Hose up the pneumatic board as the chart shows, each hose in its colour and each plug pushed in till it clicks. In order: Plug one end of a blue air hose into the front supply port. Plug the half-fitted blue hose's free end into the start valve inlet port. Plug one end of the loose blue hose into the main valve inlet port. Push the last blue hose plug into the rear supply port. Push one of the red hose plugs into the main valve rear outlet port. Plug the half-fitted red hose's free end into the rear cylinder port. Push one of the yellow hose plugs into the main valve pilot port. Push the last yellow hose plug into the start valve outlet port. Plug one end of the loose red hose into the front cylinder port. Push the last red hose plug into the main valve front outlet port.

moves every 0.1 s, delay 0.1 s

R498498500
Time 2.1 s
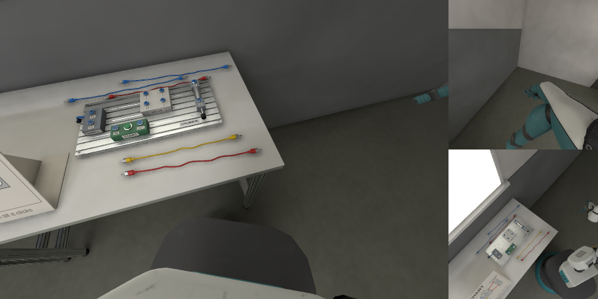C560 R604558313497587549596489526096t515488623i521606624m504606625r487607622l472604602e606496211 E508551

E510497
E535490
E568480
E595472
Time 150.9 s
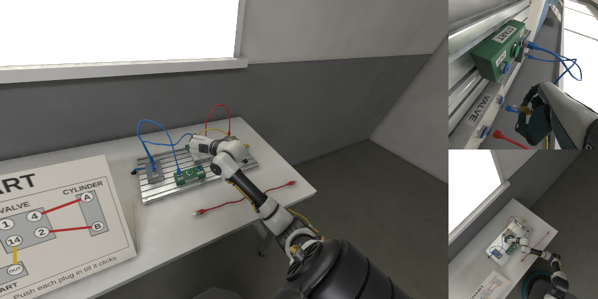C540 R479616395479536591403498478003t518534606i520559608m506545563r490543556l478542551e560622299 E459536

hold
hold
hold
hold
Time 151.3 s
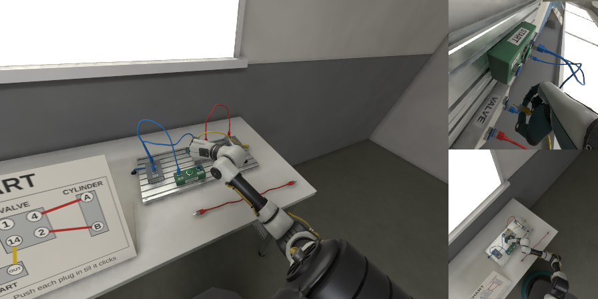C540 R479619395477531592403500476003t518534606i520559608m506545563r490543556l478542551e560623297 E459536

hold
hold
hold
hold
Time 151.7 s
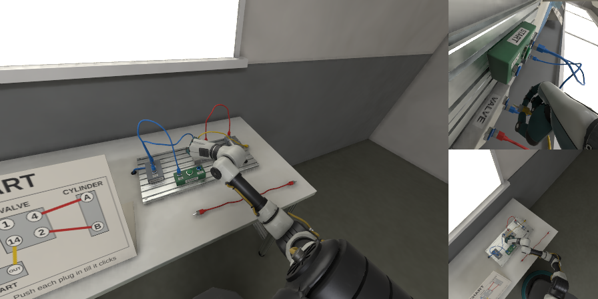C540 R479619395477531592403500476003t518534606i520559608m506545563r490543556l478542551e560623297 E459536

hold
R500502499500500501500i501488493
R500506499500500502500t501510496
R499507498499500503500
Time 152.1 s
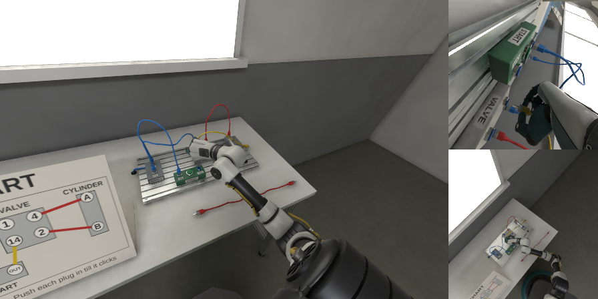C540 R479620396477531592403499476003t518534606i518559608m506545563r490543556l478542551e560623297 E459536

R499505498
R500504498
R500504499
R500504499
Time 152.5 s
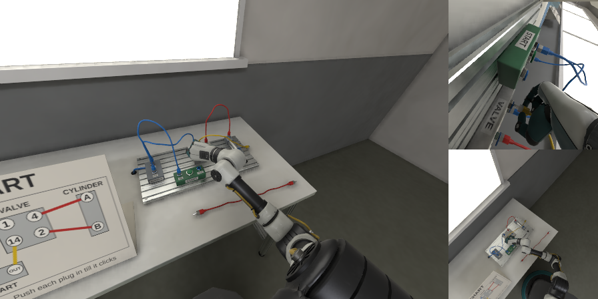C540 R479623395476531592403497476003t518534606i518558608m506545563r490543556l478542551e560624295 E459536

R500505499
R500507499t503513493i503486491
R500509499500500500500t503516492i503484490
R501510500t504518490i504482488
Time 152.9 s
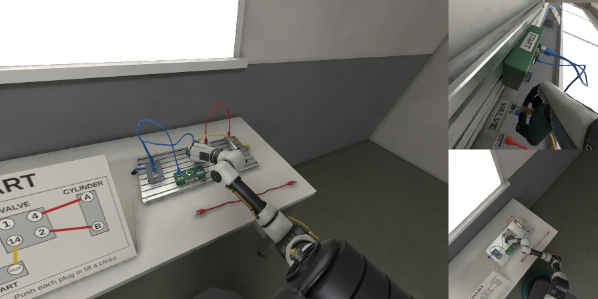C540 R479624396476530592403496476002t517534606i519558607m506545563r490543556l478542551e560624295 E459536

R501510500t504520489i504480486
R502512500t505522487i504478484
R502513500t505523486i505477483
R502514500t506523487
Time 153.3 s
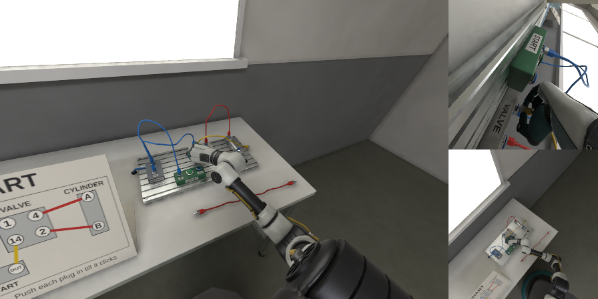C540 R479626396476529593403496476001t516535605i518558607m506545563r490543556l478542551e560625295 E459536

R503515500t505523486i505477484
R503517500
R503518501
hold
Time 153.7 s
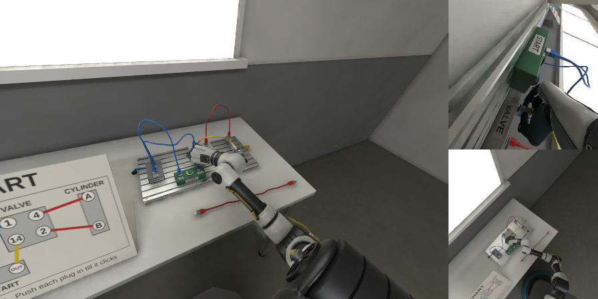C540 R479627397476529592403496476001t514536604i518559607m506545563r490543556l478542551e560625295 E459536

R502513500
hold
hold
hold
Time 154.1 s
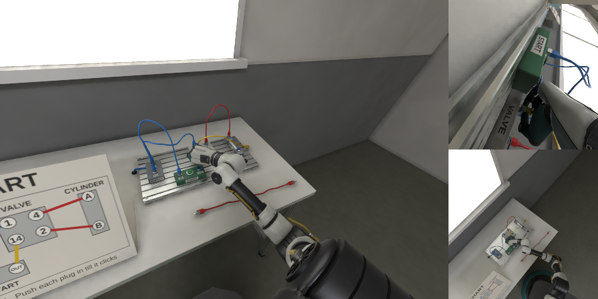C540 R479627397476529592403495476001t513536604i518559607m506545563r490543556l478542551e560625295 E459536

R501505499t504512494i503487493
R500498499t501500500i500499500
R499497499t499498500i498501500
Rt498496500i495503499
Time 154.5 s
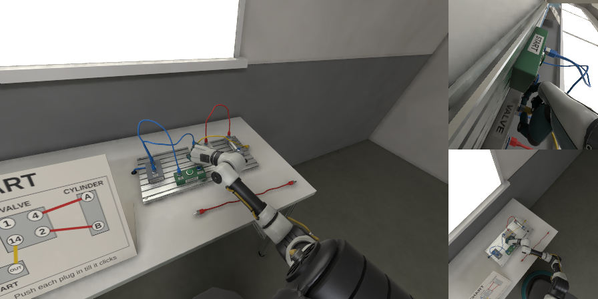C540 R479627396476531592403496476002t514535605i521561608m506545563r490543556l478542551e560624295 E459536

Rt500491500i498507499m500499503r500499502l500499502
Rt502490501i498508499m500499506r500497503l500499504
Rt503494501i499506500r500499505l500499503
R500496497t503497501m500500506r500499503l501498503
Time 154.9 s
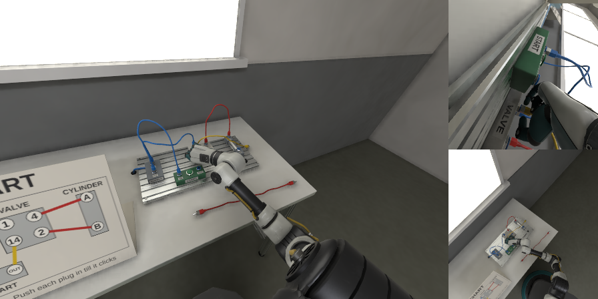C540 R479627396476531592403496476015t514525605i517568607m506543567r490541558l478541554e559625294 E459536

R502487491499500501500m500500506r500501505l501498503
R505476485497501501500r500499505l501499503
R511463487494503501500r500499505
R516455493492504501500r500500502l500500502
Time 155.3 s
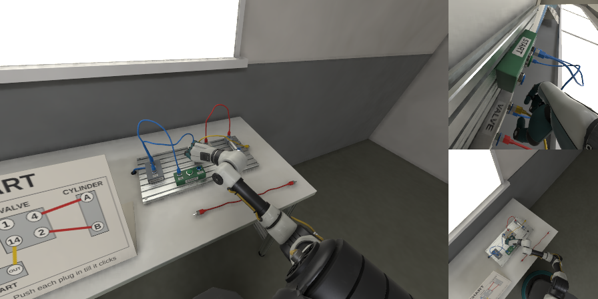C540 R481621392477533591403495477017t517524606i517569607m506543573r490541564l479539558e563623294 E459536

R522451503489506502500m500500501r500500501
R525454511486507502500
R527462515484509503500
R527470515484510503500
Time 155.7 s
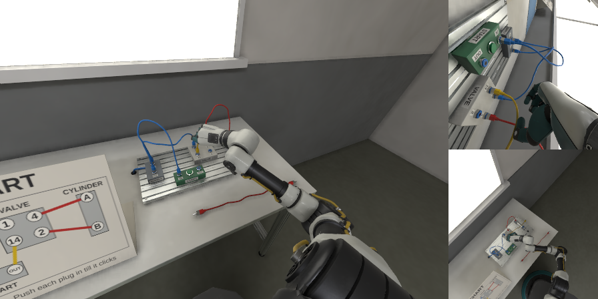C540 R488605393482545587402490485017t517524606i517569607m506543574r490540566l478539559e576608304 E459536

R526479514485511504500
R526484515485511504500
R526490515485512504500
R526492515485512504500
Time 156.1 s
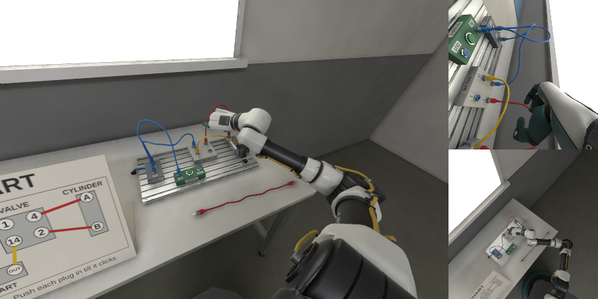C540 R501597400492565576402483505017t517524606i517569607m506543574r490540566l478539559e587586312 E459536

R525496514486513505500
R525498515487513505500
R525502514487514505500e503477502
R526504515488515505500e500497501
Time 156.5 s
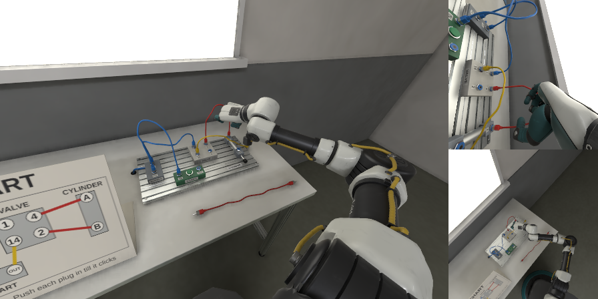C540 R512597406500578563406479526017t517524606i517569607m506543574r490540566l478539559e592568314 E459536

R526508514488515505500e496516500
R525512514488515505500
R524514513489514506500
R524518513490515506500
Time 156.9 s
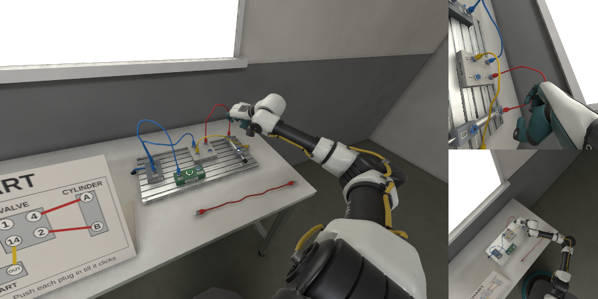C540 R522601411505588548415478548017t517524606i517569607m506543574r490540566l478539559e590572314 E459536

R525522513491515505500
R524527512491515505500
R522530511493513505500
R519532510494511504500
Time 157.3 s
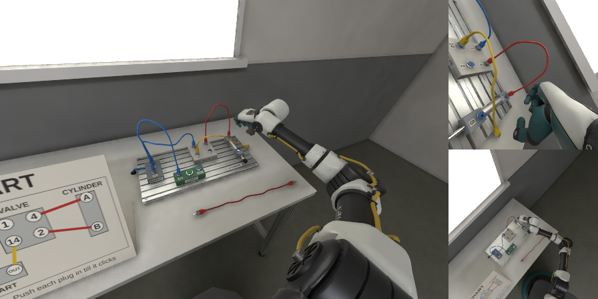C540 R532612416506594534429480567017t517524606i517569607m506543574r490540566l478539559e586581315 E459536

R516531508496509503500
R513529506497508502500
R510525504498507502500
R507522503498506502500
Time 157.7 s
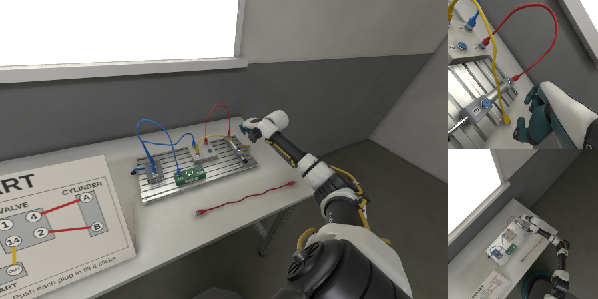C540 R539625420505596528438481576017t517524606i517569607m506543574r490540566l478539559e582590314 E459536

R504517501498504502500
R502513499498503501500
R500506499
R500501499500501500500
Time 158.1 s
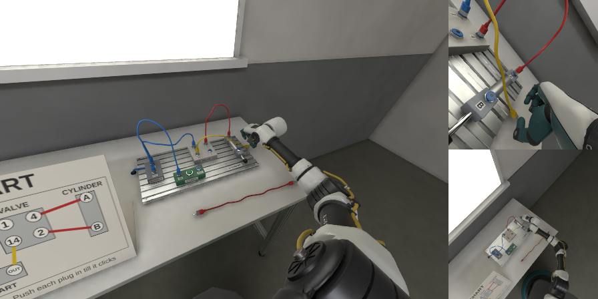C540 R540632421504597525443482580017t517524606i517569607m506543574r490540566l478539559e578595314 E459536

hold
R500498498
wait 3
R500505498t501505500i501496500
R500512498t501505499i501495499m500500499r500500499
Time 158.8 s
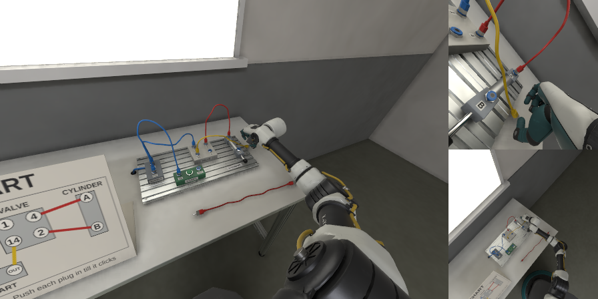C540 R540633421505597525444482581017t517524606i517569607m506543574r490540566l478539559e578596314 E459536

R500514498t500504500i500497500m499500500r499500500
R499512499500499501500t500505498i500495498m500500499r500500499
R499509499t501512495i502488494m500500497r500500497l501501498
R500506498t500499500i500498500m500501500r501500500l501500500
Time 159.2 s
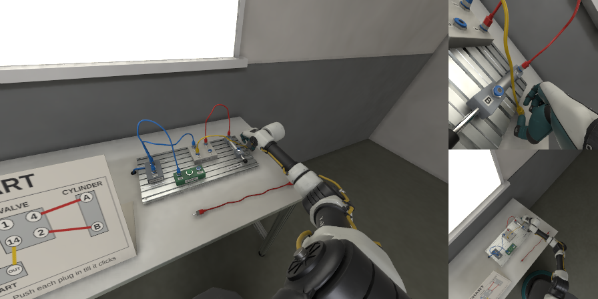C540 R540638421504597525443482580010t517529606i518565607m506543574r490540566l478539559e576599313 E459536

R500502498t500496502i499504503m500500501r500500501
Rt500495503i499506504m500500502r500500502l500500502
Ri499504502
Rt500504501i500495500
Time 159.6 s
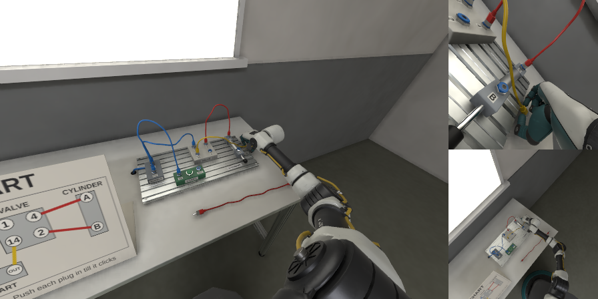C540 R540640421503597525443482580009t517529606i518564608m506543574r490540566l479539559e575600313 E459536

Rt500505500i501494499
Ri501494499
Rt500503500i501495500
Rt501502498i501496498l500500499
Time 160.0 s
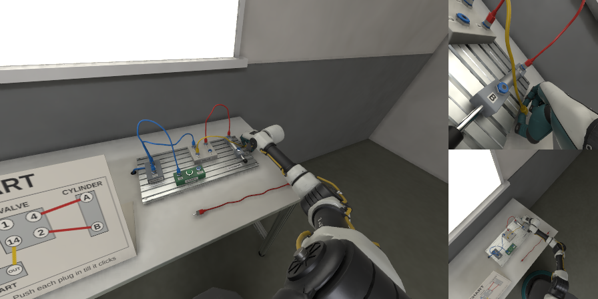C540 R540640421503597525443482580005t517532607i518561608m506543574r490540566l479539560e575600313 E459536

Rt501511494i502488493m500500497r500500497l500500498
Rt503519488i504482487l501500497
Rt502520488i504481487m500500497r500500497
R500496498t503521487i505479486m500500497r500500497l501501497
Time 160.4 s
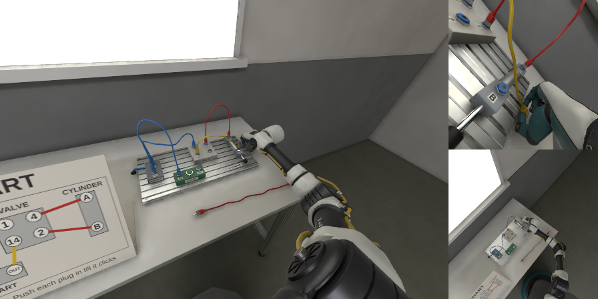C540 R540640421503597525443482580003t518533606i518559608m506544572r490540564l479539558e575599313 E459536

R498485497498500502500t502520489i505480487m500500497r500500497
R495472494496500504500t501515492i503483490m500500497r500500497l500500498
R487463487494500507500t500510494i503488493m500500497r500500497l500500498
R478463478491499509500t500509495i502489494m500500497l500500498
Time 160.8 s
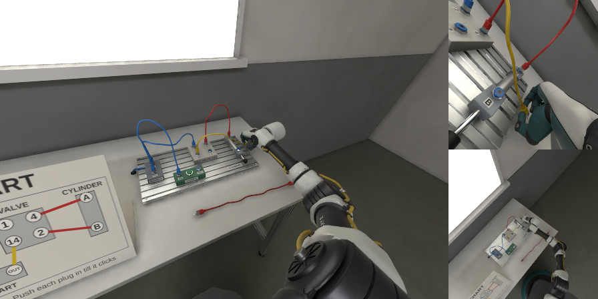C541 R539636420501597522443482581002t519534606i518559608m506544568r490540560l479540555e577597313 E459536

R470466472489499512500t500510495i501488493m500500497r500501497l500501498
R467469469488499513500t501512494i500486492m500500497l500501498
R465475467487499514500t502515493i502484490m500501498
R465479467486499515500t502517491i500483488r499501499l500501499
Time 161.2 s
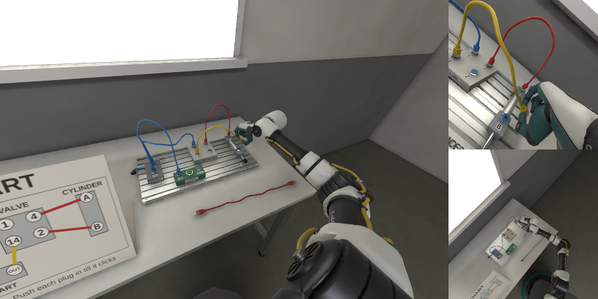C540 R528623410486599509445485582002t517534606i522559608m506544564r491541557l479541552e584587314 E459536

R466483468486499516500t504518490i501481487m500501499l500501499
R466485468486499515500t504521488i503479484r499502499
R466487468486499515500
R466490469487499515500t503519489i504481486
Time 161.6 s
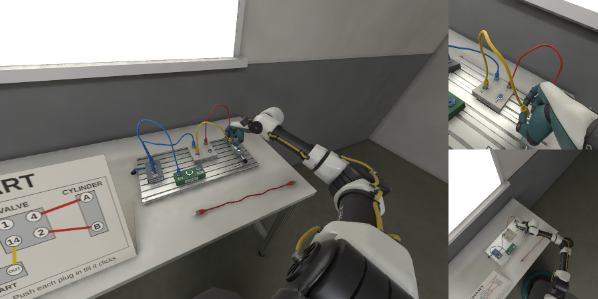C540 R515617399469595493447489584002t517534605i519559608m506545563r490542556l478542551e588580314 E459536

R467493469487499515500i504480485
R467495469487499515500t504518490i504480486
R467498469487499514500t503514493i503484490m500501499r500501499
R469501471488499512500t502510496i502488493m500501498l500501499
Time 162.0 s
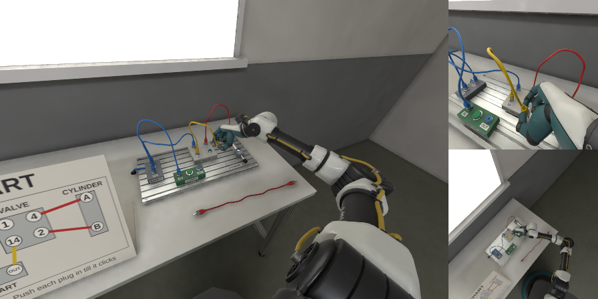C540 R499613384448581474448494585002t517534605i519559608m506545563r490543556l478542551e588580313 E459536

R471505473490499511500t501508497i502490494m500500499
R473508476492500510500
R478511480493500508500m500500501l500499500
R483512484494499507500
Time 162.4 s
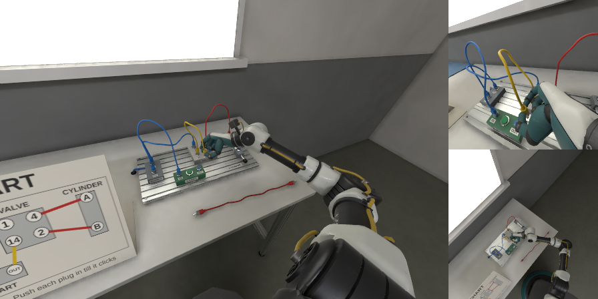C540 R487615374437568463447498585003t518534606i518559608m506545561r490544555l478543550e586589311 E459536

R491513490495499505500
R496513495496500504500
R499508498
hold
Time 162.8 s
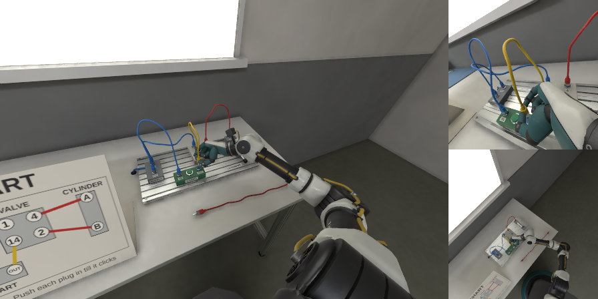C540 R482620369432560457447500585003t518533606i518559608m506546562r490544555l477542550e582597309 E459536

R500499499
hold
hold
hold
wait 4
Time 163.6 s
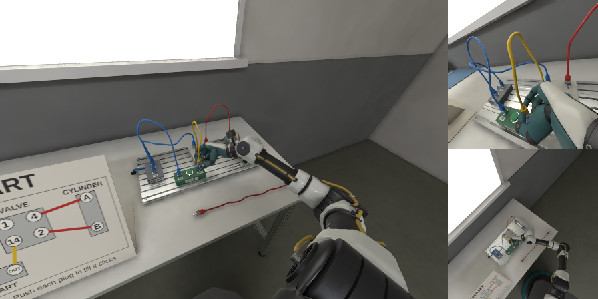C540 R482621369431559457447500585004t518533606i518559608m506546562r490544555l477542550e582598308 E459536

hold
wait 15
Ri502489493r500500501l501500501
hold
hold
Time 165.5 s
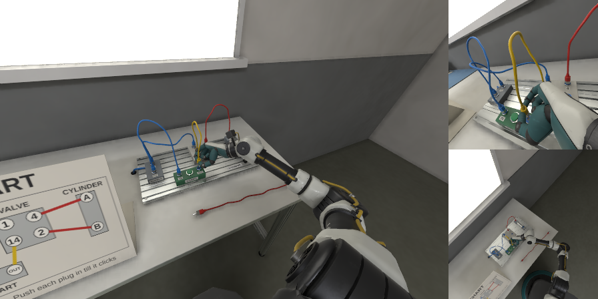C540 R482621369431559457447500585004t518533606i518558608m506546562r490544555l477542550e582598308 E459536

R499500499502500501500t501510496i503488493
R499501498503500501500i503488492
R499502498503500501500t501511495
R499501498503500501500i498488492
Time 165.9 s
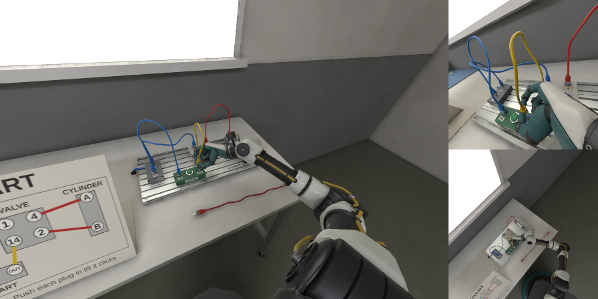C540 R482622369431559459447497585003t518533606i524557607m506546562r490544556l478542551e582598308 E459536

R499502499
R499503499
R500504498
R500505498t504511495
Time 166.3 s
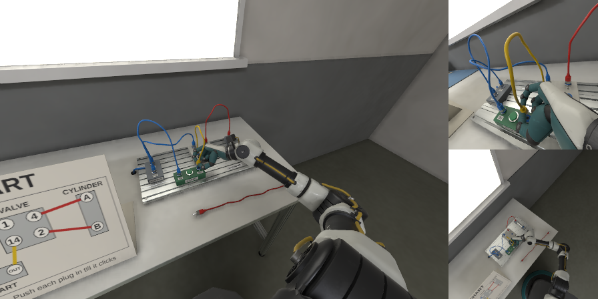C540 R481624369430559460447495585003t517534606i524557607m506546562r490544556l478542551e582600307 E459536

R500505498
R500507498t504514493i497486491
R500508498t504516492i498484489
R501509498t504518490i499482487
